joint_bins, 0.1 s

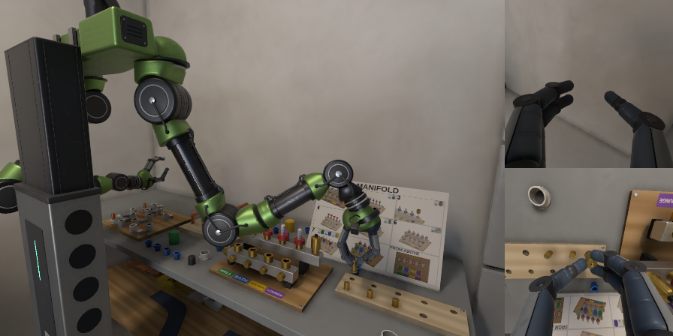R joints 63 19 104 -12 -88 -163, 298 -698 127, 0 5 -100, -12 99 5, 3, tips 0 -10 143, 12 11 146, -12 9 145. L joints 0 -50 142 1 -15 -1, 394 220 285, 88 0 47, 47 0 -88, 44, tips 0 31 145, 12 -30 147, -12 -30 147. Torso joints 645. Base. Camera -390 -838 481, 81 56 -17, 57 -82 0

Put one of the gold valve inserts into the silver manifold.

125 118 143 126 122 129 0 128 128 128 128 128 128 128 128 128 128 128 128 127 128 128 90 128 128 128 128 128 128 128 128 128 128 128 128 128
